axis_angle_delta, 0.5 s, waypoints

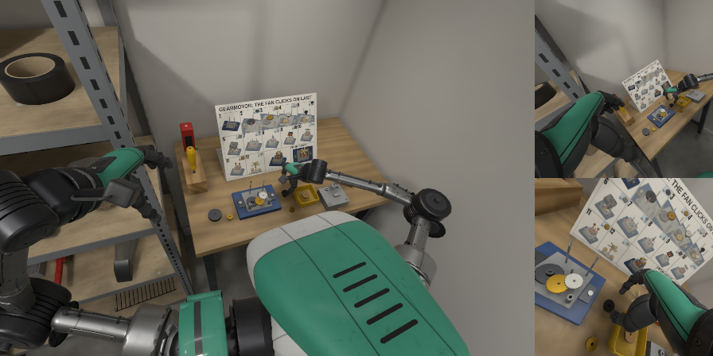R 528 -124 74, 0 0 -100, 99 13 0, 61, tips 21 22 124, 21 72 125, 4 123 122, -14 121 116, -33 115 95. L 276 253 458, 14 -36 -92, -96 17 -21, 90, tips 15 6 124, 21 -99 125, 4 -100 125, -12 -100 122, -28 -100 105. Base. Camera -24 163 850, 60 -21 -77, -21 -97 11

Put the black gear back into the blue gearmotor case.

right position: 0.1 0.0 -4.5; rotation: -0.63 0.78 -0.02 0.5; gripper: 6.1; thumb: -0.1 0.1 0.0; index: 0.0 0.0 0.0; middle: 0.0 -0.1 0.0; ring: 0.0 -0.1 0.0; little: 0.0 0.0 0.1
left position: 0.0 0.0 0.0; gripper: 9.0; thumb: 0.0 -0.1 0.0; middle: 0.0 0.0 0.0; ring: 0.0 0.0 0.0; little: 0.0 0.0 0.0
base: 0.0 0.0 0.0
